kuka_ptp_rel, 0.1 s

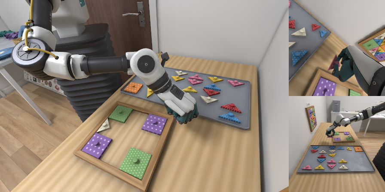R joints -4 59 92 34 -55 43, 431 -586 71, 0 0 -100, 84 -54 -1, 3, tips 17 33 106, 18 59 108, 7 44 70, -10 41 62, -22 39 56. Torso joints 335. Base. Camera 324 -877 440, 0 76 -65, 99 -9 -11

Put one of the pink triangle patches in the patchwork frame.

PTP_REL {A1 -0.03, A2 0.02, A3 0.05, A4 -0.02, A5 -0.01, A6 0.05}
GRIP(0.9)
SET_base({forward 0.1, left 0.7, turn_left -3.36})
